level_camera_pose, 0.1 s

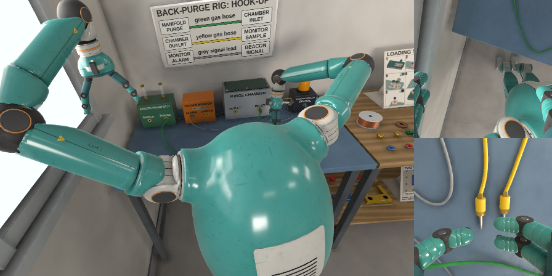R 264 663 911, -9 99 -14, -5 -15 -99, 22, tips 0 -20 129, 12 20 131, -12 20 131. L -323 297 589, 0 100 0, 96 0 29, 126, tips 0 75 145, 12 -74 147, -12 -74 147. Base. Camera 723, -6 62 78, 99 10 0
R566666478491599486495485401022t500500500i500500500m500500500 L419574397500600500596500529126t500500500i500500500m500500500 B500500500

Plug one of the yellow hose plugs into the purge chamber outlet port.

R566666478492599486497485401023
